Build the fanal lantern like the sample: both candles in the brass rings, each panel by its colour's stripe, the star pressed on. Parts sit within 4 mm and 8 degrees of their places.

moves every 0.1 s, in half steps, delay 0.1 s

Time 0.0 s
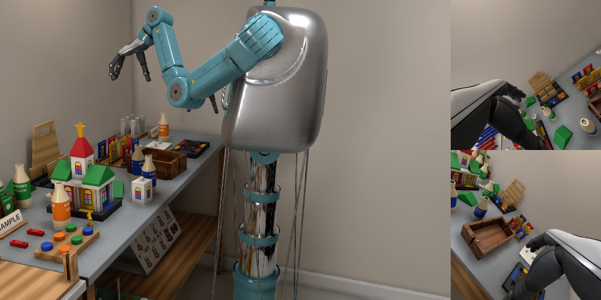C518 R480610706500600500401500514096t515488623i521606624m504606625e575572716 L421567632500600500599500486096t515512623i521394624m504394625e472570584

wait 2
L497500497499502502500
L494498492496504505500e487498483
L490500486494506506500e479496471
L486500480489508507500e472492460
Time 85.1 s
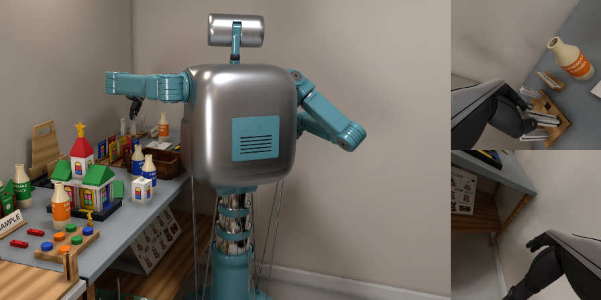C518 R574670736503600491464509593096t515488623i521606624m504606625e623620658 L392639784475597506473499404005t515468624i516440625m506456564e396582687

L501450498e495470496
L504426495e492458493
L512426472e477458470
L523446447e463468449
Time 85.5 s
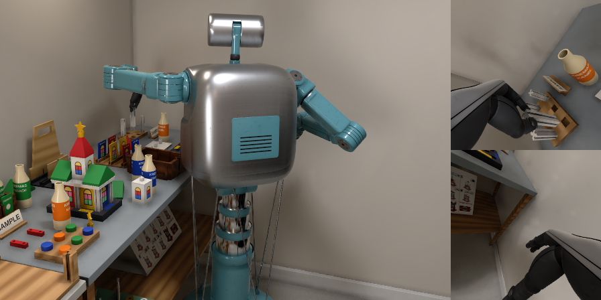C518 R574670736503600491464509593096t515488623i521606624m504606625e623619658 L393627783475597506473499404005t515468624i516440625m506455563e395577686

L522472444e467480450
L517490459e480490467
L510500478
hold
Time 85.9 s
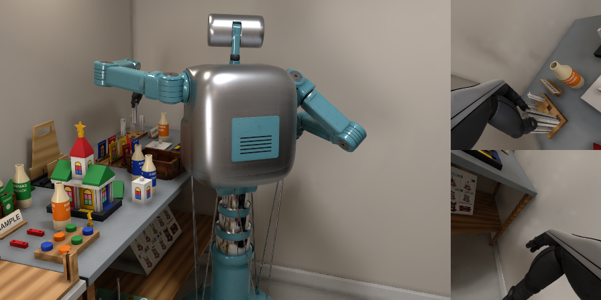C518 R574670736503600491464509593096t515488623i521606624m504606625e623620658 L397622773475597506473499404005t515468624i516440625m506455563e388572676

hold
hold
B498498498
B490492492
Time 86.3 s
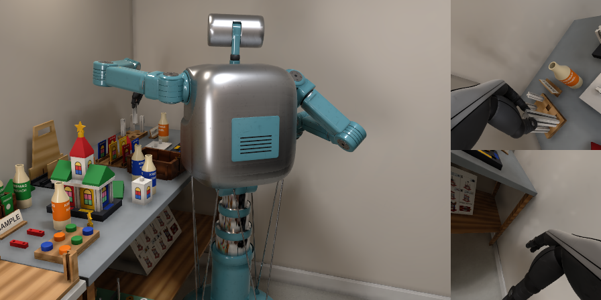C518 R575670735503600491464509593096t515488623i521606624m504606625e623620657 L398622773475597506473499404005t515468624i516440625m506455563e388572676

B477483482
L508494496500500500500 B465475473
B460471469
B461472470
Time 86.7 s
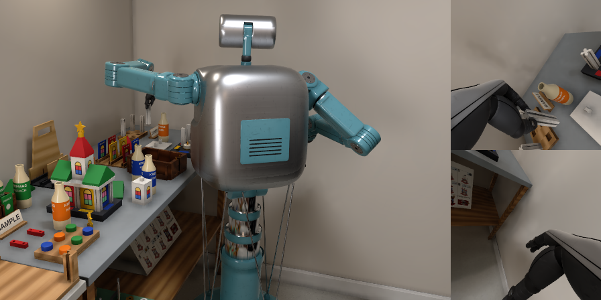C518 R592670724503600491470509595096t515488623i521606624m504606625e633620646 L418622772476597507467499406005t515468624i516440625m506455563e399572677

B467477475
B479485484
hold
hold
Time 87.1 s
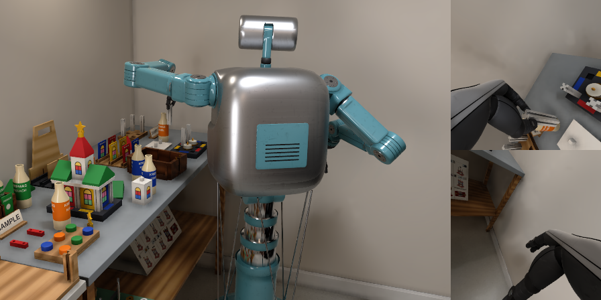C518 R610670710501600491477509597096t515488623i521606624m504606625e647620627 L440621769476597509461499408005t515468624i516440625m506455563e417572675

hold
hold
hold
L500500500
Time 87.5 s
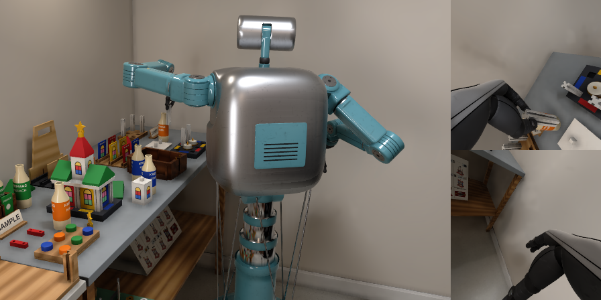C518 R609670711502600491476509597096t515488623i521606624m504606625e647620627 L438622769477597509461499408005t515468624i516440625m506455563e416572676

hold
hold
hold
L502490494
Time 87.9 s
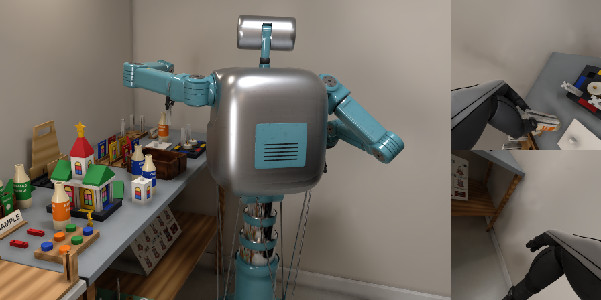C518 R609670711502600491476509597096t515488623i521606624m504606625e647620627 L438622770477597509461499408005t515468624i516440625m506455563e416572675

L505482485
L519480458498498499500
L531486432494496498500
L537498414487492495500
